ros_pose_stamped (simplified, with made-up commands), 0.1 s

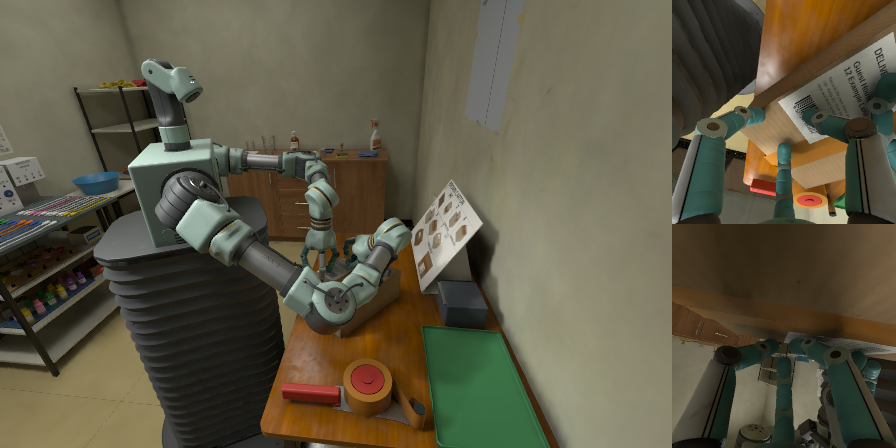R 459 -96 126, -23 73 -64, -97 -10 24, 15, tips 0 -16 146, 13 8 146, -13 8 146. L 343 -135 122, -9 -3 -100, 95 30 -9, 49, tips 0 32 146, 28 -16 146, -28 -16 147. Base. Camera 139 -890 662, 29 85 -44, 94 -34 -3
right_pose: {position: {x: 0.4594, y: -0.0961, z: 0.1256}, orientation: {x: -0.638, y: 0.643, z: 0.377, w: 0.193}}
right_gripper: {position: 0.0149}
right_thumb: {thumb_x: 0.0000, thumb_y: -0.0156, thumb_z: 0.1464}
right_index: {index_x: 0.0131, index_y: 0.0076, index_z: 0.1464}
right_middle: {middle_x: -0.0134, middle_y: 0.0081, middle_z: 0.1462}
left_pose: {position: {x: 0.3433, y: -0.1350, z: 0.1224}, orientation: {x: -0.591, y: -0.806, z: 0.038, w: 0.026}}
left_gripper: {position: 0.0491}
left_thumb: {thumb_x: 0.0000, thumb_y: 0.0323, thumb_z: 0.1460}
left_index: {index_x: 0.0284, index_y: -0.0163, index_z: 0.1465}
left_middle: {middle_x: -0.0284, middle_y: -0.0160, middle_z: 0.1467}
base: {forward: 0.0000, left: 0.0000, turn_left: 0.000}

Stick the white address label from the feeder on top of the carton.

right_pose: {position: {x: 0.4606, y: -0.0970, z: 0.1351}, orientation: {x: -0.638, y: 0.644, z: 0.375, w: 0.193}}
right_gripper: {position: 0.0563}
right_thumb: {thumb_x: 0.0000, thumb_y: -0.0327, thumb_z: 0.1464}
right_index: {index_x: 0.0511, index_y: 0.0166, index_z: 0.1464}
right_middle: {middle_x: -0.0284, middle_y: 0.0161, middle_z: 0.1462}
left_pose: {position: {x: 0.3426, y: -0.1344, z: 0.1321}, orientation: {x: -0.591, y: -0.805, z: 0.043, w: 0.031}}
left_gripper: {position: 0.0786}
left_thumb: {thumb_x: 0.0000, thumb_y: 0.0533, thumb_z: 0.1470}
left_index: {index_x: 0.0424, index_y: -0.0243, index_z: 0.1465}
left_middle: {middle_x: -0.0424, middle_y: -0.0240, middle_z: 0.1467}
